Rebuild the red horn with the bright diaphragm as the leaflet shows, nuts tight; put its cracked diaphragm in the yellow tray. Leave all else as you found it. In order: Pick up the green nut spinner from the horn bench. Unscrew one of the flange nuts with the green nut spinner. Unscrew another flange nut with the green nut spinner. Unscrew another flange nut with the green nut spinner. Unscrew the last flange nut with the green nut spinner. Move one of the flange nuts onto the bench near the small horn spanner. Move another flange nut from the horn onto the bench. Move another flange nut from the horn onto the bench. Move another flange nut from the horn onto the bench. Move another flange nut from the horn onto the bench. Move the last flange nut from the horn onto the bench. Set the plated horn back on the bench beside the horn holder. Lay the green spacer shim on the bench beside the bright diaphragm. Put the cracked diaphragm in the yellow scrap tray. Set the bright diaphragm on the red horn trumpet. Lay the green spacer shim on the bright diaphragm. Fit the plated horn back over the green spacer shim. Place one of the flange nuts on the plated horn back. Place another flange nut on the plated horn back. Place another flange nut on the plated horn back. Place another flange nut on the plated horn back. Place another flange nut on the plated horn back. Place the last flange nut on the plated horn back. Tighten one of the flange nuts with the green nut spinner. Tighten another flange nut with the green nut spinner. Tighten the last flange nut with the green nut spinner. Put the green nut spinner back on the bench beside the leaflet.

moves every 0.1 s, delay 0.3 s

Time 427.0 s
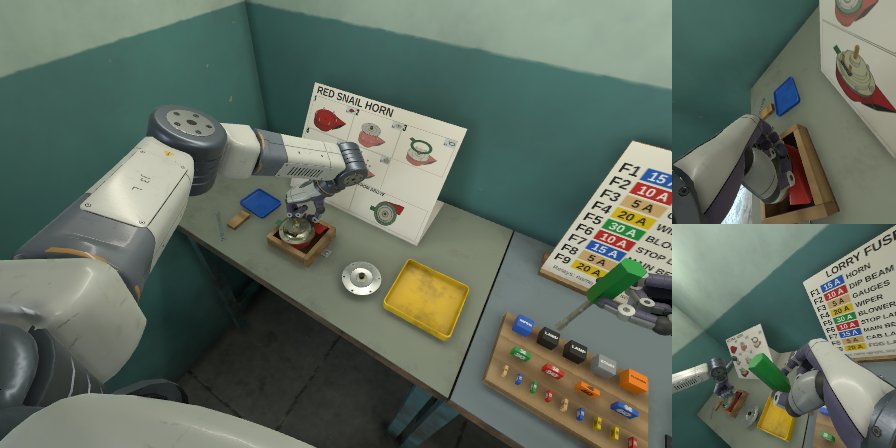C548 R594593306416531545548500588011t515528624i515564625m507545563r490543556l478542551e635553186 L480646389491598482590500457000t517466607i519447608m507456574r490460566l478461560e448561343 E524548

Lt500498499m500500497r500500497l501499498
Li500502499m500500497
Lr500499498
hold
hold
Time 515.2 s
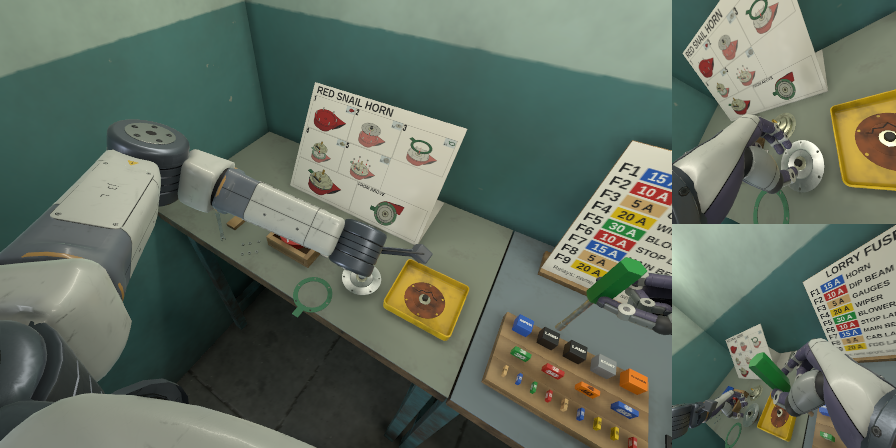C548 R594593306416531545548500588011t515529624i515565625m507545563r490543556l478542551e634553186 L515639349500600500490500401027t516474624i524432625m506432625r490460566l478461560e434565340 E524548

L500516500500499500500
L499513500e504503500
L499509500e503502500
L500504501
hold
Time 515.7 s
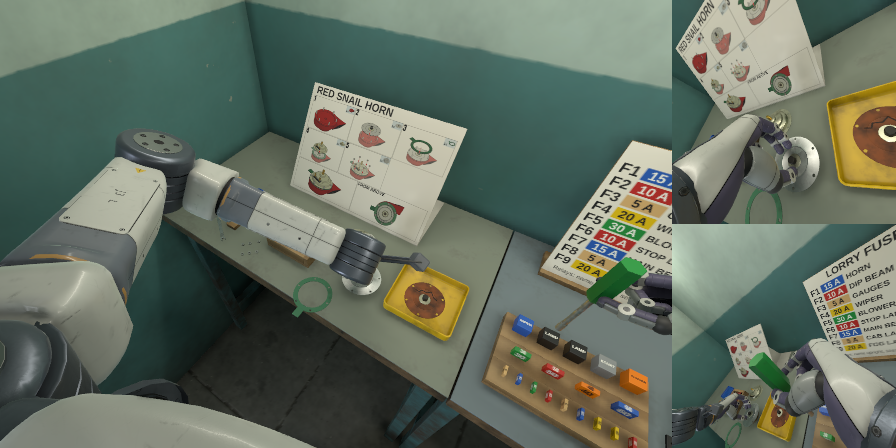C548 R594593306416531545548500588011t515529624i515565625m507545563r490543556l478542551e635553186 L515646349500600500490500400027t516474624i524432625m506432625r490460566l478461560e435568340 E524548

hold
hold
Lt499495500i500504500m500504500
hold
Lt500495500i500504500m500505500
Lt500496500i500504500m500505500
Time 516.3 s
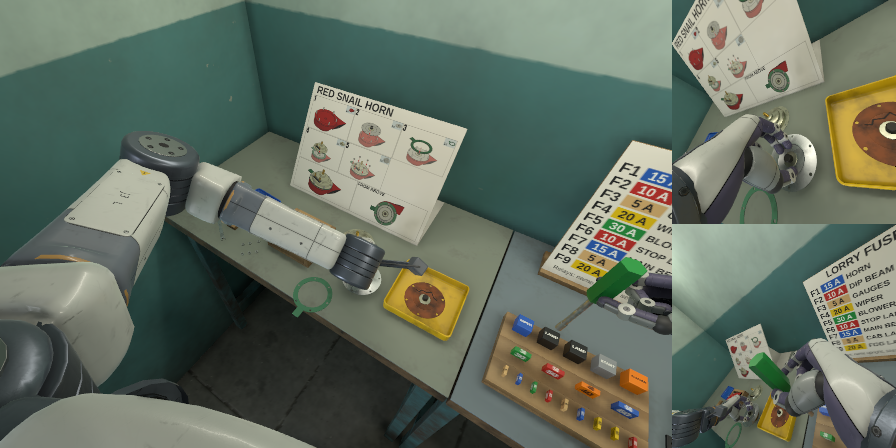C548 R594592306416531545548500588011t515529624i515565625m507545563r490543556l478542551e635553186 L515648349500600500491500400027t516474624i524432625m506432625r490460566l478461560e436569340 E524548

Lt500496500i500504500m500505500
Lt500496500i500504500m500505500
Lt500496500i500504500m500505500
Lt500496500i500504500m500505500
Lt500495500i500505500m500505500
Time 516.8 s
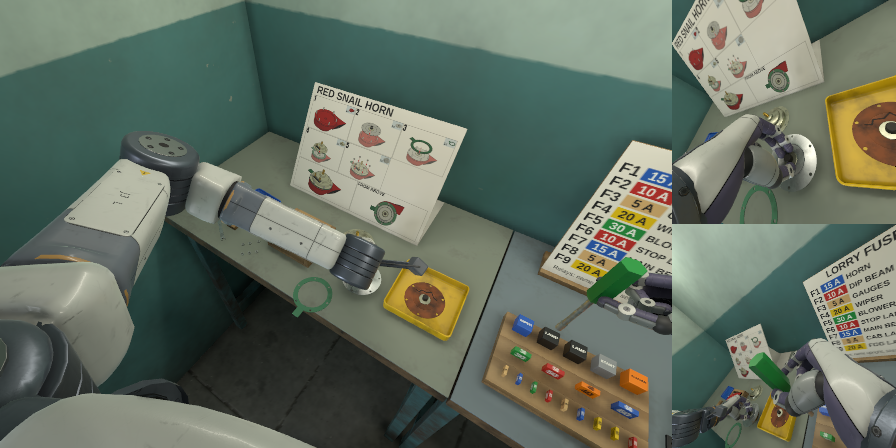C548 R594592306416531545548500588011t515529624i515565625m507545563r490543556l478542551e635553186 L515648349500600500491500400012t515467624i524439625m506440625r490460566l478461560e436569340 E524548

Rt500511497i502487496 Lt500500499i499505500m500499500
Lt500496499i499501500m500502499
Lt500492498i499502499m500504498r500500499l501500499
Lt501489497m500505498r500500497l501500497
Lt501490497
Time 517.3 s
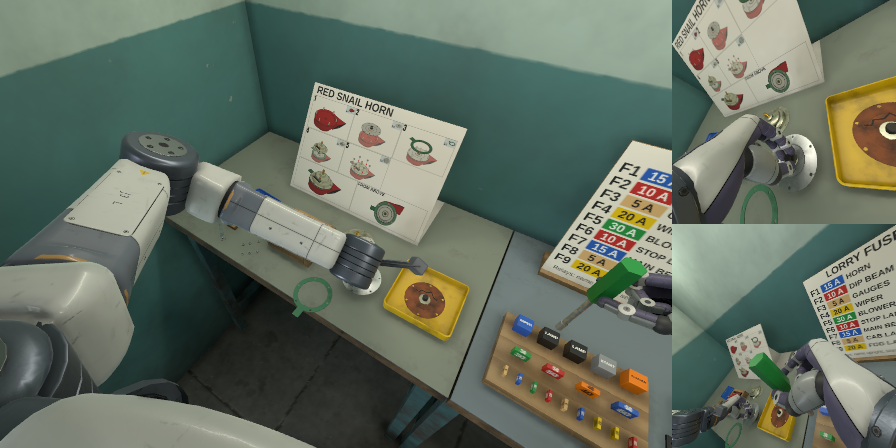C548 R594592306416531545548500588011t515529624i515565625m507545563r490543556l478542551e635553186 L515648349500600500491500400006t515465625i524444626m506444626r490460566l478461560e436569340 E524548

Lt501491497i499503499r500500497l501500497
Lr500500497l501499497
Li499504498
Lr500500497l500500498
Ll500500498
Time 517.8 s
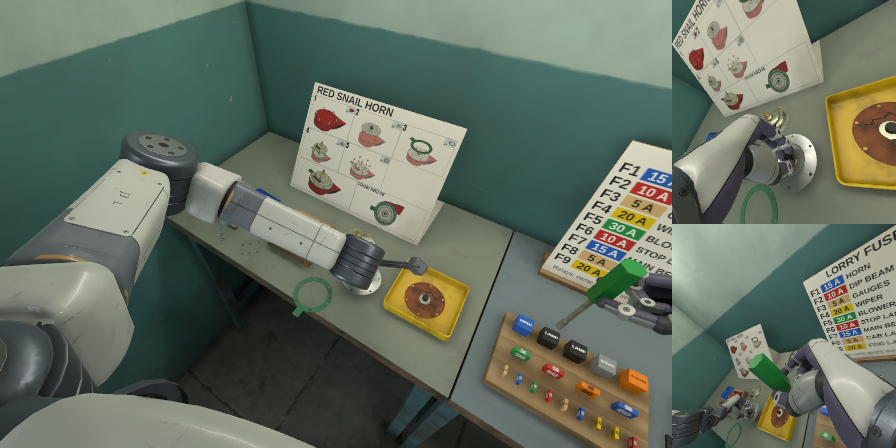C548 R594592306416531545548500588011t515529624i515565625m507545563r490543556l478542551e635553186 L515648349500600500491500400005t515463625i524443626m506444626r490460562l479461556e436569340 E524548

hold
L500499500i499503499r500499498l500499498
L500497500
L500494500
L500493500r499499499l500499499
L500492500
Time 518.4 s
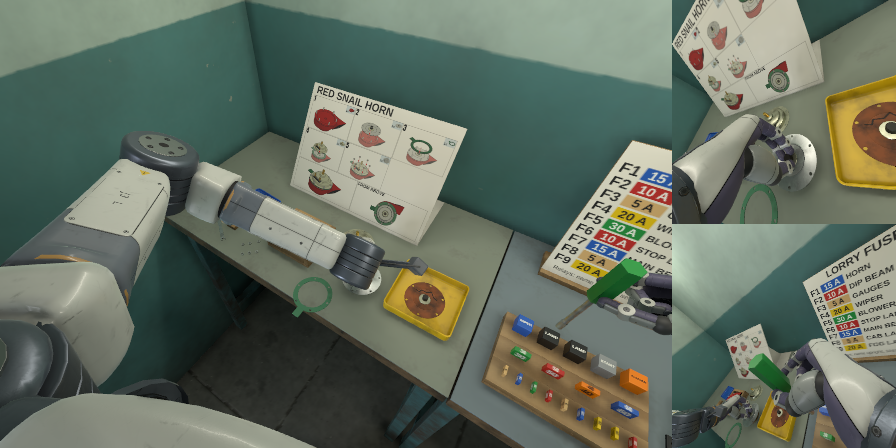C548 R594592306416531545548500588011t515529624i515565625m507545563r490543556l478542551e634553186 L515648349500600500491500400005t515463624i524443625m506444626r490460558l479460553e436569340 E524548

L500491500
L499490500t500491497m500506497r500498499
L498489501t500490496i499505498
L496482504t500489496m499507497
L493474506e488482501
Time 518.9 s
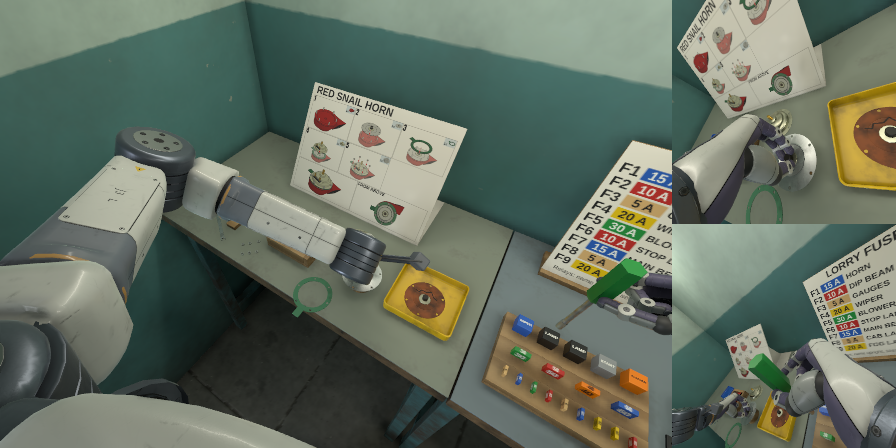C548 R594592306416531545548500588011t515529624i515565625m507545563r490543556l478542551e635553186 L515644349500600500491500400005t515463624i524443625m506444626r490459557l478459551e435567340 E524548

L489467508500499500500e485478500
L485464512m500506497e480477498
L479470517500499500500
L473478522
L465489528500499500500
